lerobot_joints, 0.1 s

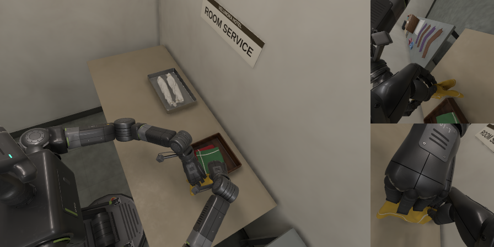R joints 90 32 -80 65 104 -61 -46, 629 -140 1036, 19 0 -98, 32 94 6, 0, tips 17 44 122, 22 58 126, 3 58 125, -13 53 122, -28 55 109. L joints 77 0 -54 67 72 -79 -44, 540 -119 1039, 27 0 -96, 10 99 3, 0, tips 16 -44 122, 21 -57 125, 5 -57 124, -13 -53 121, -27 -55 109. Torso joints 308. Base. Camera 324 -315 1875, 31 47 -82, 89 -45 8
{"right_j1.pos": 90.2, "right_j2.pos": 32.4, "right_j3.pos": -79.6, "right_j4.pos": 64.7, "right_j5.pos": 104.5, "right_j6.pos": -61.4, "right_j7.pos": -46.3, "right_grip.pos": 0, "right_thumb_x.pos": 16.7, "right_thumb_y.pos": 43.7, "right_thumb_z.pos": 122.2, "right_index_x.pos": 21.9, "right_index_y.pos": 58.3, "right_index_z.pos": 125.5, "right_middle_x.pos": 3.3, "right_middle_y.pos": 57.6, "right_middle_z.pos": 124.9, "right_ring_x.pos": -12.7, "right_ring_y.pos": 52.7, "right_ring_z.pos": 121.7, "right_little_x.pos": -28.0, "right_little_y.pos": 54.5, "right_little_z.pos": 109.4, "left_j1.pos": 77.0, "left_j2.pos": -0.4, "left_j3.pos": -54.2, "left_j4.pos": 66.9, "left_j5.pos": 71.9, "left_j6.pos": -78.5, "left_j7.pos": -44.0, "left_grip.pos": 0, "left_thumb_x.pos": 15.8, "left_thumb_y.pos": -43.6, "left_thumb_z.pos": 122.2, "left_index_x.pos": 21.3, "left_index_y.pos": -57.0, "left_index_z.pos": 124.8, "left_middle_x.pos": 4.6, "left_middle_y.pos": -56.9, "left_middle_z.pos": 124.2, "left_ring_x.pos": -12.9, "left_ring_y.pos": -52.7, "left_ring_z.pos": 121.4, "left_little_x.pos": -27.1, "left_little_y.pos": -54.5, "left_little_z.pos": 109.3, "t1.pos": 308.4, "forward.pos": 0.0, "left.pos": 0.0, "turn_left.pos": 0.0}

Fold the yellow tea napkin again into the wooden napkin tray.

{"right_j1.pos": 90.0, "right_j2.pos": 31.6, "right_j3.pos": -79.5, "right_j4.pos": 63.1, "right_j5.pos": 104.8, "right_j6.pos": -61.6, "right_j7.pos": -47.2, "right_grip.pos": 0, "right_thumb_x.pos": 19.1, "right_thumb_y.pos": 68.8, "right_thumb_z.pos": 109.1, "right_index_x.pos": 20.1, "right_index_y.pos": 40.7, "right_index_z.pos": 118.4, "right_middle_x.pos": 4.5, "right_middle_y.pos": 50.4, "right_middle_z.pos": 121.2, "right_ring_x.pos": -12.6, "right_ring_y.pos": 53.1, "right_ring_z.pos": 121.5, "right_little_x.pos": -28.0, "right_little_y.pos": 55.0, "right_little_z.pos": 109.4, "left_j1.pos": 77.1, "left_j2.pos": -0.8, "left_j3.pos": -54.1, "left_j4.pos": 65.5, "left_j5.pos": 72.1, "left_j6.pos": -78.3, "left_j7.pos": -44.9, "left_grip.pos": 0, "left_thumb_x.pos": 19.0, "left_thumb_y.pos": -67.9, "left_thumb_z.pos": 109.6, "left_index_x.pos": 20.0, "left_index_y.pos": -40.2, "left_index_z.pos": 117.7, "left_middle_x.pos": 4.8, "left_middle_y.pos": -49.8, "left_middle_z.pos": 121.1, "left_ring_x.pos": -12.9, "left_ring_y.pos": -52.5, "left_ring_z.pos": 121.3, "left_little_x.pos": -27.2, "left_little_y.pos": -54.9, "left_little_z.pos": 109.3, "t1.pos": 308.4, "forward.pos": 18.8, "left.pos": -1.6, "turn_left.pos": 1.0}
